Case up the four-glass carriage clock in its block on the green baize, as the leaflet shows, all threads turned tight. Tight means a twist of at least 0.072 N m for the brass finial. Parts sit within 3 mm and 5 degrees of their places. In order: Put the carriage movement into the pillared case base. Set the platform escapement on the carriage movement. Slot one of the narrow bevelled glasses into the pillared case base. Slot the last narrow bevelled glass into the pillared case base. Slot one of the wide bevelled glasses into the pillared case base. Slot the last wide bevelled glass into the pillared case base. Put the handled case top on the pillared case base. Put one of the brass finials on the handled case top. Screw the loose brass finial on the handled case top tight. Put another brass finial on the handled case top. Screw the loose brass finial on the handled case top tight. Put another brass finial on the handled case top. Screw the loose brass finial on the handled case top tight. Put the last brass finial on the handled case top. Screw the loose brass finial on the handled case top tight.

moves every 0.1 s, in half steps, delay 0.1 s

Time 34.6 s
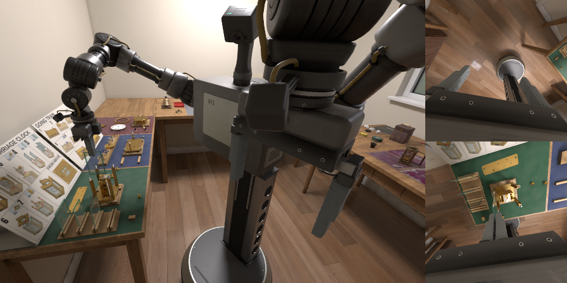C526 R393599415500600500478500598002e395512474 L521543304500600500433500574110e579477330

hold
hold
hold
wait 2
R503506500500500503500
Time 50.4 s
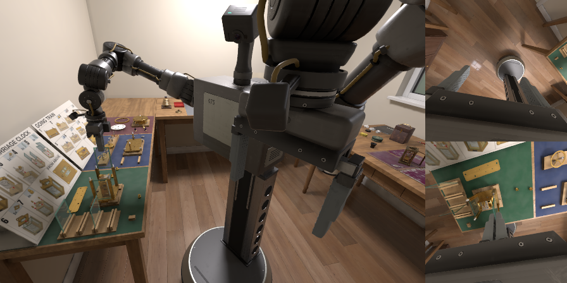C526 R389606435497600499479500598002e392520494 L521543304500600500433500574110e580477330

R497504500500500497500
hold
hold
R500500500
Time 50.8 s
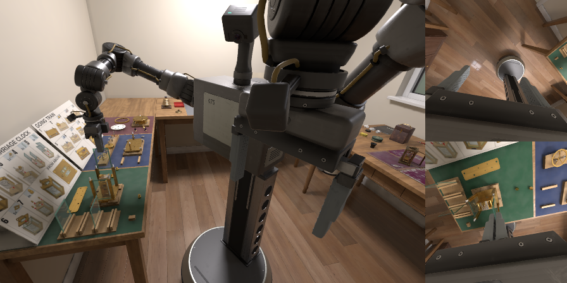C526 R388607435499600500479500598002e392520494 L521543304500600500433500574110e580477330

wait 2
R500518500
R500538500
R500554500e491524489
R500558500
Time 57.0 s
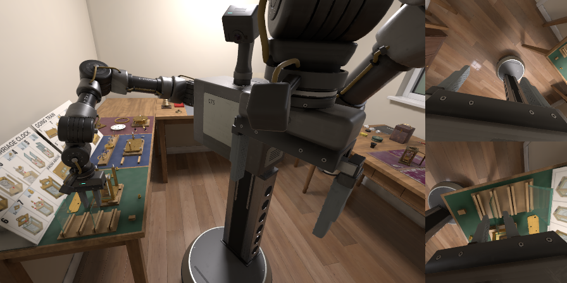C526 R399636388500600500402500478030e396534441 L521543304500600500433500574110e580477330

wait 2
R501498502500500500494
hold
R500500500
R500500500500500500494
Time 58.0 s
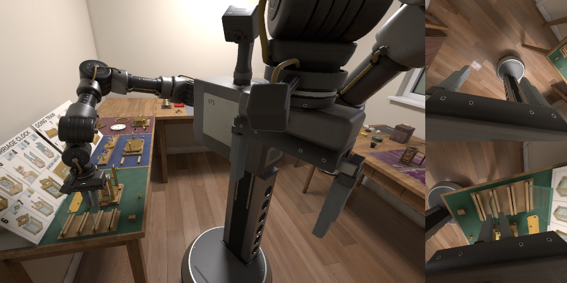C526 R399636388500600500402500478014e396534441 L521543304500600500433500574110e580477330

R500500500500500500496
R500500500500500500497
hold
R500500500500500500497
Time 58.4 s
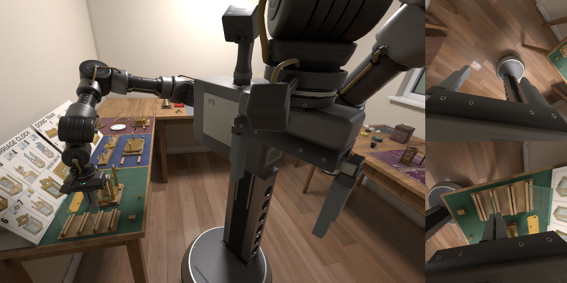C526 R399636388500600500402500478003e396534441 L521543304500600500433500574110e580477330

hold
hold
R501500502500500500504
hold
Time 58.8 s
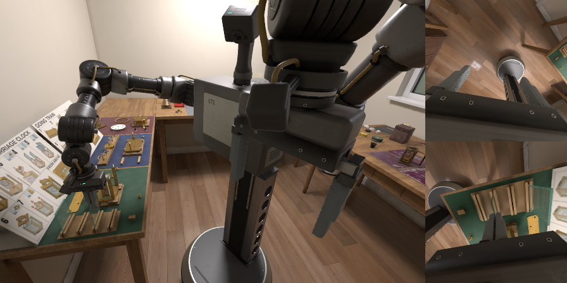C526 R399636388500600500402500478002e396534441 L521543304500600500433500574110e580477330

hold
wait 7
R498478501
R500456503
R497436505
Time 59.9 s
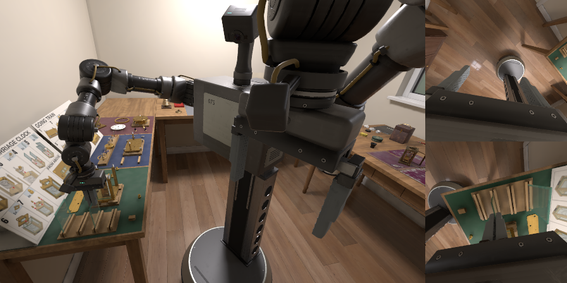C526 R399634389500600500402500478002e396534442 L521543304500600500433500574110e580477330

R495430512
R488418526
R483406535
R479400544
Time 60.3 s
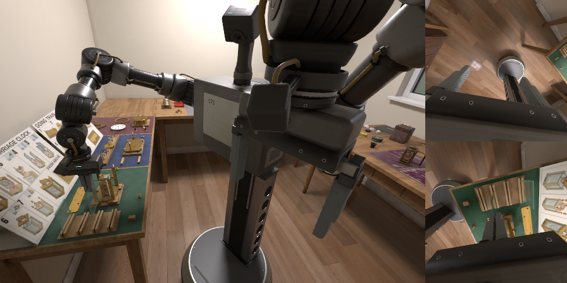C526 R397619392500600500402500478002e396524447 L521543304500600500433500574110e580477330

R476400549e509432560
R471416564
R464436578
R459466587
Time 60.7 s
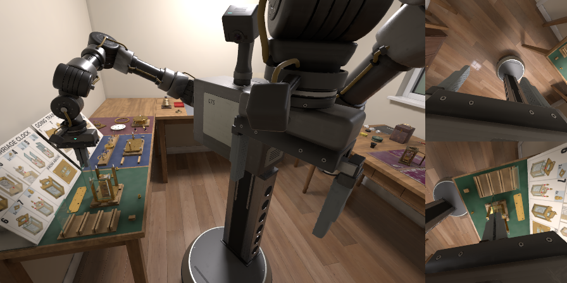C526 R391600405500600499402500478002e397511464 L522543304500600500433500574110e580477330

R456486587
R462500576502500499500
R471502561
R481504537
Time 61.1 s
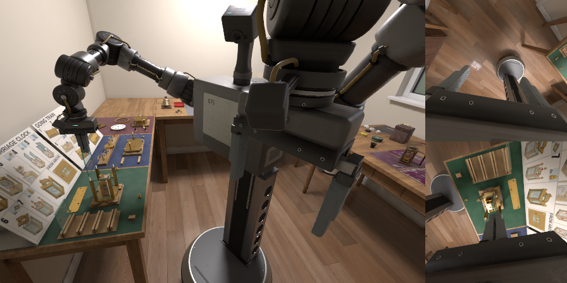C526 R384598421501600500402501478002e395511479 L521543304500600500433500574110e580477330

R490508519
R496506508
hold
hold
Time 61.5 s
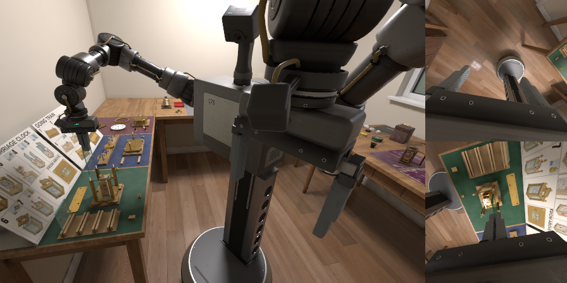C526 R382599423500600500402501478002e395512481 L521543304500600500433500574110e580477330

hold
hold
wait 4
R500504500498500501500
R500508500496500501500
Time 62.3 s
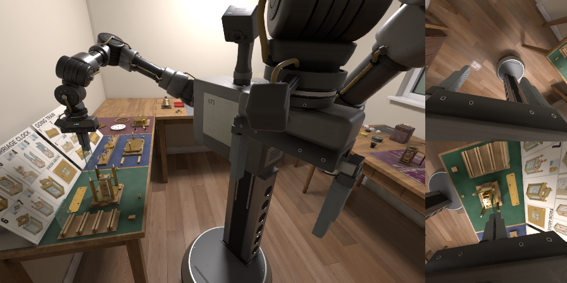C526 R382599423500600500402500478002e395512481 L521543304500600500433500574110e580477330

R498512501494500500500
R500512503
R500514503496500498500
R500512503
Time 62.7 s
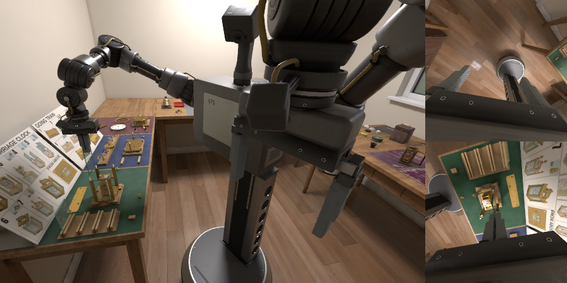C526 R382602424500600497402500478002e394514483 L521543304500600500433500574110e580477330

R500510500
R500506500
hold
hold
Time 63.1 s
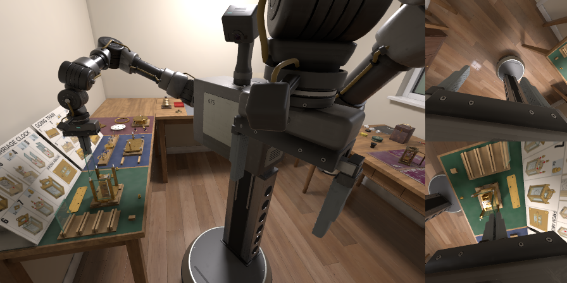C526 R382604424501600496402500478002e393515484 L521543304500600500433500574110e580477330

R500500500
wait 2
R500504500
R501506502497500500500
R501508502
R501508502
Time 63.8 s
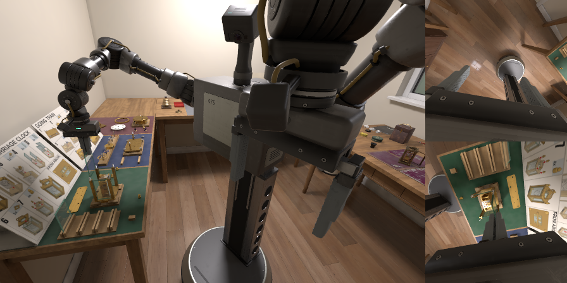C526 R382604424501600496402500478002e393516484 L521543304500600500433500574110e580477330

Re502496496
R500504500
R500500500
R500500503e497510503
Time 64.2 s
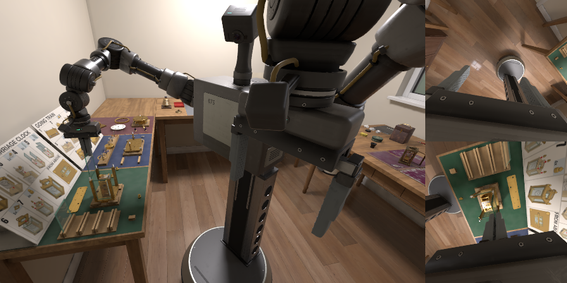C526 R382606424501600495402500478002e393516484 L521543304500600500433500574110e580477330

R500500503503500500500e494514500
R500502500504500502500e494514490
R502504496507500502500
R502506496507500502500
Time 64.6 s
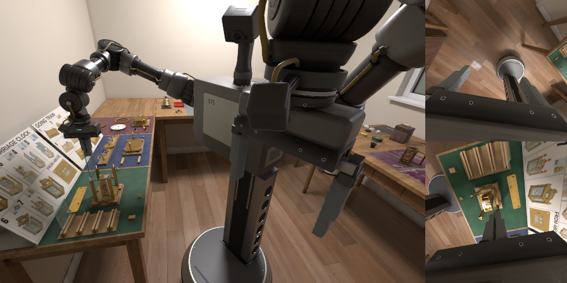C526 R382606424501600497402500478002e392518483 L521543304500600500433500574110e580477330

R502506496
R500506497
hold
hold
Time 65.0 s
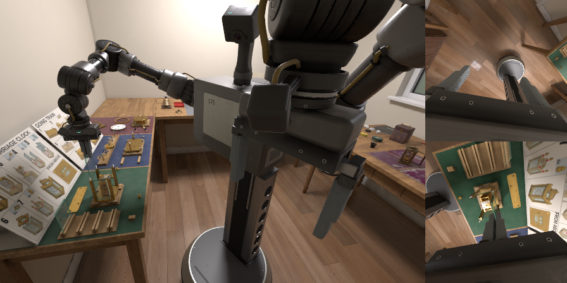C526 R382607423500600500402500478002e392518481 L521543304500600500433500574110e580477330

hold
hold
hold
hold
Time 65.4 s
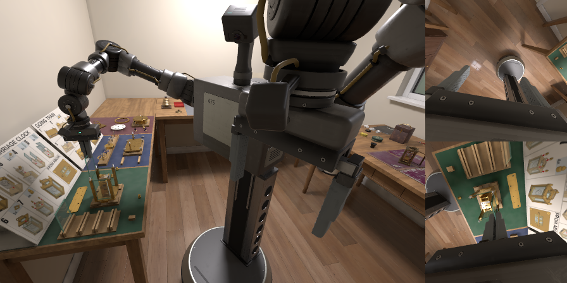C526 R382607423500600499402500478002e392518481 L521543304500600500433500574110e580477330

R500518500
R500538500
R500552500
R500556500
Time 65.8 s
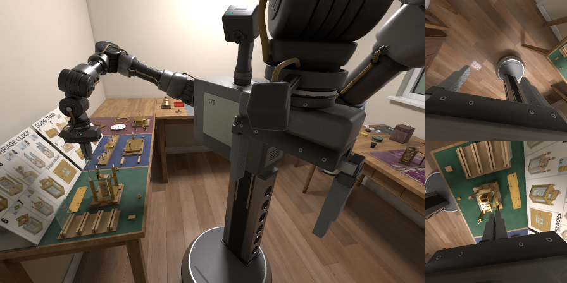C526 R382612423500600499402500478002e391522480 L522543304500600500433500574110e580477330

R501558502
R501558502
R500552500e489542493
R500546500e491540492
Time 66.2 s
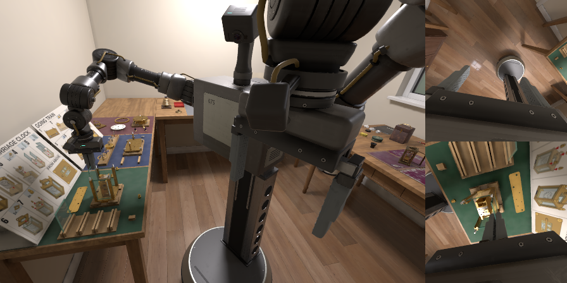C526 R382622423500600500402500478002e389527479 L521543304500600500433500574110e580477330

R500536500e493530495
R500524500500502500500e496520495
R500516500
R501512502
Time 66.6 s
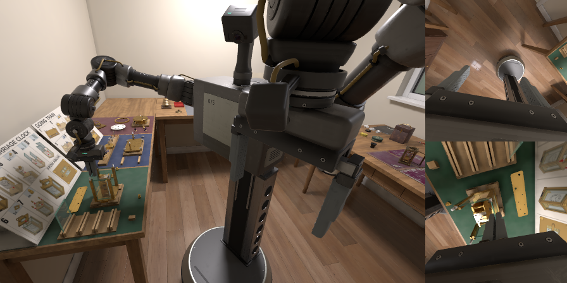C526 R382630423500600500402500479002e387533478 L521543304500600500433500574110e580477330

R501508502
hold
hold
R500502500500500500510
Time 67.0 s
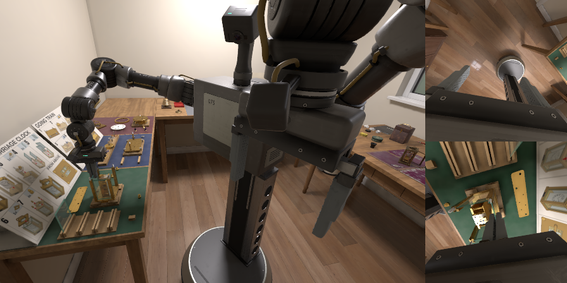C526 R382632423500600500402500479002e387535478 L521543304500600500433500574110e579477330

hold
hold
hold
hold
hold
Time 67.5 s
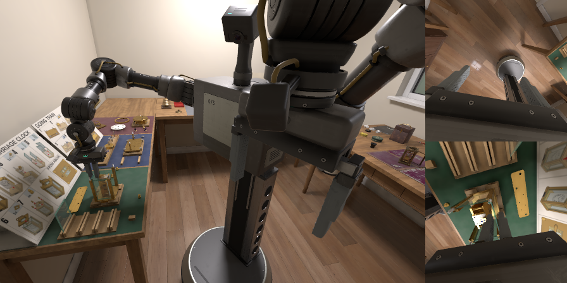C526 R382632423500600500402500479012e387535478 L521543304500600500433500574110e579477330

R500476500
R500452497500500500534
R498438488
R498444476
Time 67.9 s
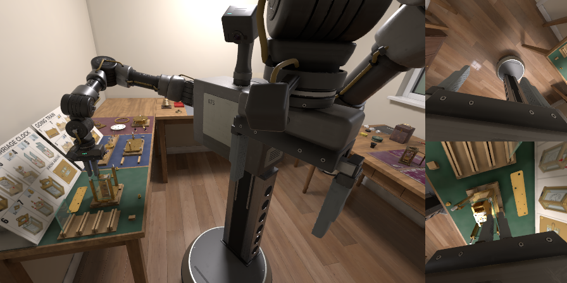C526 R382628423500600500402500479012e388532478 L521543304500600500433500574110e579477330

R490464445
R484486416
R479506397
R479516392
